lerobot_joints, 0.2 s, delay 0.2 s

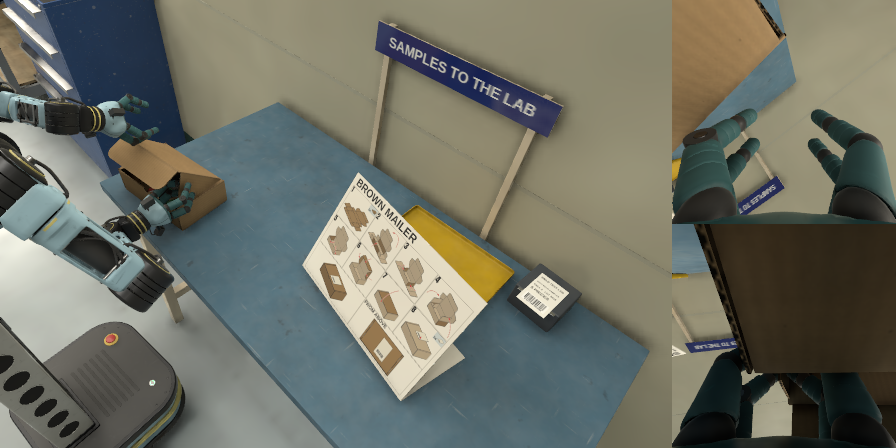R joints 22 32 -89 98 -75 -85 28, 444 -105 116, 99 -5 11, 4 100 8, 0, tips 19 -9 130, 19 5 130, -19 8 129, -19 -5 130. L joints 39 31 -72 130 -13 -98 -58, 472 75 233, 87 6 -49, 28 75 60, 55, tips 18 36 131, 19 -36 131, -19 -36 131, -19 36 131. Torso joints 771. Base. Camera -13 -930 956, 55 40 -73, 63 -77 6
{"right_j1.pos": 21.8, "right_j2.pos": 32.4, "right_j3.pos": -89.0, "right_j4.pos": 97.8, "right_j5.pos": -74.8, "right_j6.pos": -85.2, "right_j7.pos": 27.9, "right_grip.pos": 0, "right_thumb_x.pos": 18.9, "right_thumb_y.pos": -8.6, "right_thumb_z.pos": 129.7, "right_index_x.pos": 18.6, "right_index_y.pos": 4.8, "right_index_z.pos": 129.9, "right_middle_x.pos": -18.6, "right_middle_y.pos": 8.4, "right_middle_z.pos": 129.3, "right_ring_x.pos": -18.6, "right_ring_y.pos": -5.0, "right_ring_z.pos": 129.7, "left_j1.pos": 38.7, "left_j2.pos": 31.0, "left_j3.pos": -71.6, "left_j4.pos": 130.0, "left_j5.pos": -13.1, "left_j6.pos": -97.7, "left_j7.pos": -58.1, "left_grip.pos": 49, "left_thumb_x.pos": 18.5, "left_thumb_y.pos": 35.7, "left_thumb_z.pos": 130.9, "left_index_x.pos": 18.6, "left_index_y.pos": -35.8, "left_index_z.pos": 130.9, "left_middle_x.pos": -18.6, "left_middle_y.pos": -35.9, "left_middle_z.pos": 131.2, "left_ring_x.pos": -18.6, "left_ring_y.pos": 36.0, "left_ring_z.pos": 131.1, "t1.pos": 771.5, "forward.pos": 0.0, "left.pos": 0.0, "turn_left.pos": 0.0}

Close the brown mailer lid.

{"right_j1.pos": 21.8, "right_j2.pos": 32.3, "right_j3.pos": -89.0, "right_j4.pos": 97.4, "right_j5.pos": -75.2, "right_j6.pos": -85.4, "right_j7.pos": 28.3, "right_grip.pos": 0, "right_thumb_x.pos": 18.7, "right_thumb_y.pos": 3.3, "right_thumb_z.pos": 123.9, "right_index_x.pos": 18.6, "right_index_y.pos": -12.5, "right_index_z.pos": 120.7, "right_middle_x.pos": -18.6, "right_middle_y.pos": -11.7, "right_middle_z.pos": 117.2, "right_ring_x.pos": -18.6, "right_ring_y.pos": 16.8, "right_ring_z.pos": 115.0, "left_j1.pos": 44.1, "left_j2.pos": 27.7, "left_j3.pos": -66.1, "left_j4.pos": 129.8, "left_j5.pos": 8.2, "left_j6.pos": -102.0, "left_j7.pos": -73.7, "left_grip.pos": 50, "left_thumb_x.pos": 18.5, "left_thumb_y.pos": 35.9, "left_thumb_z.pos": 130.9, "left_index_x.pos": 18.6, "left_index_y.pos": -36.0, "left_index_z.pos": 131.0, "left_middle_x.pos": -18.6, "left_middle_y.pos": -36.2, "left_middle_z.pos": 131.2, "left_ring_x.pos": -18.6, "left_ring_y.pos": 36.2, "left_ring_z.pos": 131.1, "t1.pos": 771.5, "forward.pos": 0.0, "left.pos": 0.0, "turn_left.pos": 0.0}
